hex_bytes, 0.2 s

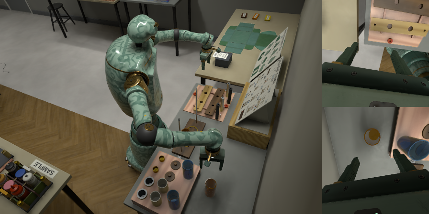R 132 1023 555, -2 99 -11, -98 0 19, 82. L 218 997 1357, 0 100 1, -54 0 -84, 80. Base. Camera 1234, -8 72 69, 99 11 0

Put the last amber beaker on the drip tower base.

8EA7DE97F80E74682F41A80080080080080080045D800800800
